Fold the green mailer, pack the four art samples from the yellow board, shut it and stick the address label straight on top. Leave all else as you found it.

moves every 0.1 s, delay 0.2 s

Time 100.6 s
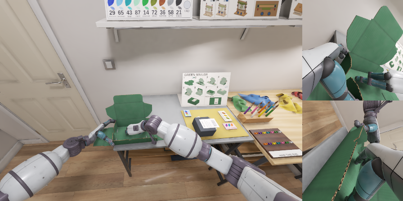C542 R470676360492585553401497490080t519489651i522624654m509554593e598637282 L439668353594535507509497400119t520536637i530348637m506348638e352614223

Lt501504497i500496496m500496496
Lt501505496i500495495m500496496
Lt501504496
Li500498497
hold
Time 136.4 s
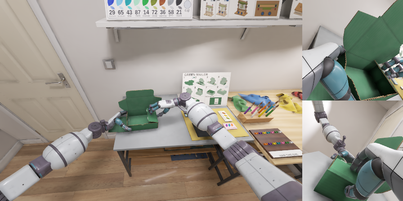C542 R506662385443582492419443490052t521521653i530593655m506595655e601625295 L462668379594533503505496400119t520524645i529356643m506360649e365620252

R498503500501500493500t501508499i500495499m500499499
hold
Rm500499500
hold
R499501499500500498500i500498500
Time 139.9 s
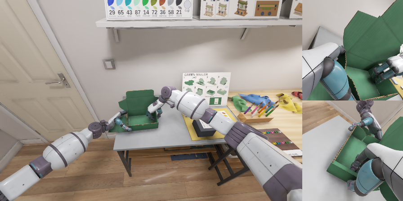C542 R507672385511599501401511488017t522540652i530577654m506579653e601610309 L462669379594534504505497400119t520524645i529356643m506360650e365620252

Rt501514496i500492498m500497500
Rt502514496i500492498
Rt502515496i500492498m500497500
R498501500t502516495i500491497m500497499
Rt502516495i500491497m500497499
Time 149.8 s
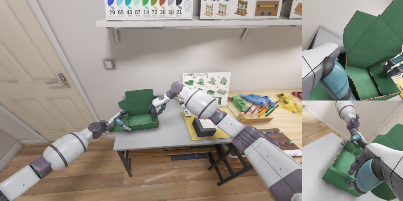C542 R508659384488599498402487487015t521540653i530575654m506575654e607611304 L462669379594534504505497400119t519523646i529357643m506360649e365621252

R496510499500500498500t500495500i500505500m500505500
R496509499501500497500t501497500i500503500m500503500
R496510499501500495500t501494500i500506500m500506500
R497511500501500493500t501498500i500502500m500502500
R497512500501500491500t500497500i500503500m500503500
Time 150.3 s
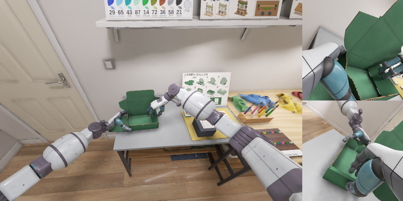C542 R507664384493600499401493487029t521532653i530581655m506581654e605612305 L462669379594534504505497400119t519523646i529357643m506360649e365621252

R498510500501500491500t500505500i499498500m500499500e496493508
R499509499501500493500t501513497i499493498m500496499
R501506500501500495500t502523495i499487497m500493498
R501505500501500497500t503533489i500480493m501489496
R501505500501500497500t504535486i500479492m501490496
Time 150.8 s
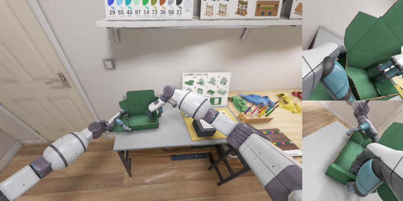C542 R507669384506600500401506487022t522537652i529579653m506580653e603610308 L462669379594534504505497400119t519523646i529357643m506360649e365621251

R500506499500500498500t503532487m500492497
R498505499500500498500t503526489i500487495 Lt502486505i500504502
R498505498
R498505498m500496499
R498506498
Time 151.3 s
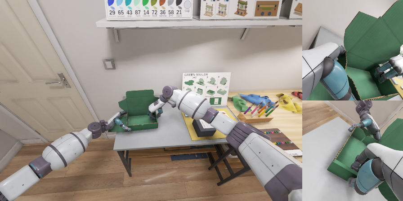C542 R508670385510599502401510488004t522547650i530570651m506572650e603609309 L462669379594534504505496400119t519523646i527357643m506360650e365620252

hold
R499506498
hold
R499507499
hold
hold
R500507499t504527489
R500508499 Lt500486505i502504503m500509502
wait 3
R501509499
hold
hold
R500510499
R500513499
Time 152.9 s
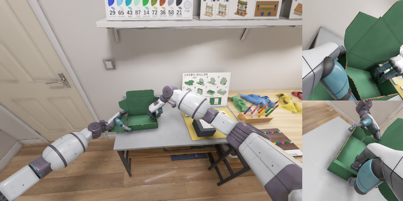C542 R508671385510600502401510488004t522547650i530570651m506572651e603609309 L462669379594533504505496400119t520524646i528355643m506360650e365621252

R501516499 Lt499486505i501507503
R501518499
R501519499
R501518499
R501515499
R501517499
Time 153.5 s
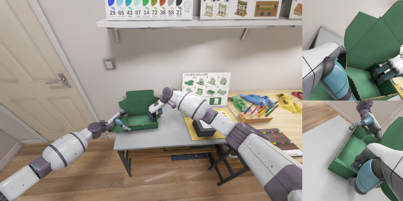C542 R508673385509600502401510488004t522547650i530570651m506571650e602610309 L462669379594533504505496400119t519524646i528356644m506360650e365621252

R501519499
R501519499
hold
R501513499
hold
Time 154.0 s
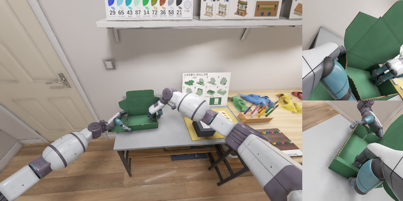C542 R508675385509600502401510488004t522547650i530570651m506571650e602611308 L462668379594533504505496400119t519524646i528356644m506360650e365620252

hold
L500501502500500500500
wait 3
L500501502500500500500
hold
hold
Li501504502
hold
hold
Lt500490503i500503501m500507501
Lt500497501i500501500m500502500
Lt500501500i500499500m500499500
Lt500501500i500499500m500499500
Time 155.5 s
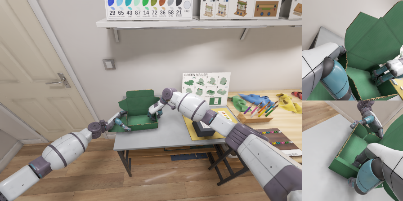C542 R508675385509600502401510488004t522547650i530570651m506571650e602611309 L461668379594533504506496400119t519524645i529356643m506360649e365620252

Lt496500499i500499499m500499499
L500502501t500501500i500499499m500499499
Lt504503498i500497497m500496497
Lt505507495i501491492m500492493
Lt504509493i501491492m500492492
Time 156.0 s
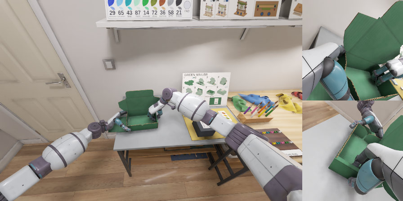C542 R508675385509600502401510488004t522547650i530570651m506571651e602611309 L461669379594533504506496400119t518528644i529353642m506357648e365621252

Lt498507494i501494496m500495495
Lt500505495m500497498
L500501502t500502493i500497498m500496496
L498500501500500501500i500496496m500495495
L485498500t502502493i500496495m500493493
